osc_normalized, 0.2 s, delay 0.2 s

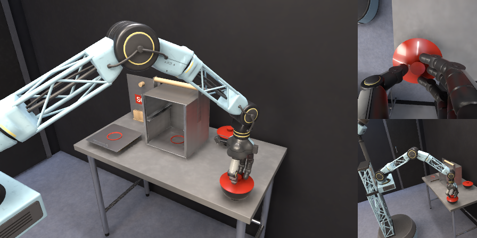R 764 -429 848, -1 0 -100, 100 2 -1, 42, tips 0 -33 175, 30 12 177, 0 33 178, -30 12 176. Base. Camera -97 -707 1561, 75 47 -46, 52 -85 -2

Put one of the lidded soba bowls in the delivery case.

[0.001, -0.001, 0.073, 0.000, 0.000, 0.000, 0.27, 0.000, -0.009, 0.004, 0.000, 0.028, 0.004, 0.000, 0.013, -0.003, 0.000, 0.021, 0.004, 0.000, 0.000, 0.000]
